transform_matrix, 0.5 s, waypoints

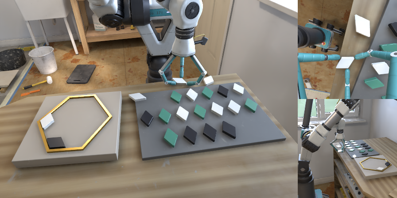R 353 52 -15, 0 0 -100, 98 -18 0, 48, tips 0 -30 168, 27 15 168, -26 15 169. Base. Camera 994 -83 458, -77 1 -63, 5 100 -5
matrix: 0.178 0.984 0.004 0.353 0.984 -0.178 -0.001 0.052 0.000 0.004 -1.000 -0.015; gripper: 0.048; thumb: 0.000 -0.030 0.168; index: 0.027 0.015 0.168; middle: -0.026 0.015 0.169
base: 0.000 0.000 0.000

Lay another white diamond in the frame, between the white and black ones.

matrix: 0.178 0.984 0.005 0.353 0.984 -0.178 0.000 0.052 0.001 0.005 -1.000 -0.015; gripper: 0.022; thumb: 0.000 -0.022 0.165; index: 0.017 0.010 0.165; middle: -0.017 0.010 0.165
